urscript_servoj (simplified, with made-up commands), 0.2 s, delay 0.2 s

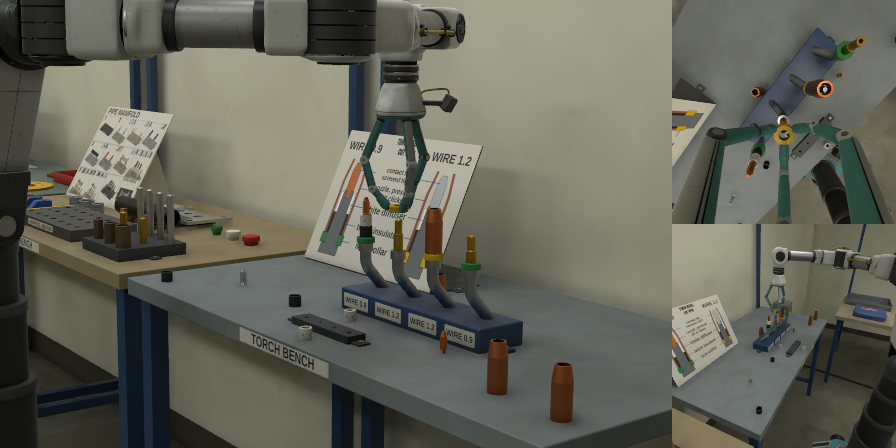R joints 91 59 -90 81 -90 90 22, 569 -356 205, 0 0 -100, -100 0 0, 26, tips 0 -19 198, 17 10 199, -17 10 199. Torso joints 430. Base. Camera -817 -1570 482, 70 69 -17, 70 -71 1
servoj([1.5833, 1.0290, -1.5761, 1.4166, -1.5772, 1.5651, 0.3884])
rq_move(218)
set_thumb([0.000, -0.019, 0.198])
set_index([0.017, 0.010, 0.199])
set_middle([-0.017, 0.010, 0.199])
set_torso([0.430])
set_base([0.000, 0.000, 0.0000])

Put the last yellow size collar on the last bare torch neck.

servoj([1.5694, 1.0003, -1.5862, 1.3818, -1.5812, 1.5708, 0.3825])
rq_move(240)
set_thumb([0.000, -0.006, 0.194])
set_index([-0.003, -0.002, 0.192])
set_middle([0.003, -0.001, 0.191])
set_base([0.000, 0.000, 0.0004])
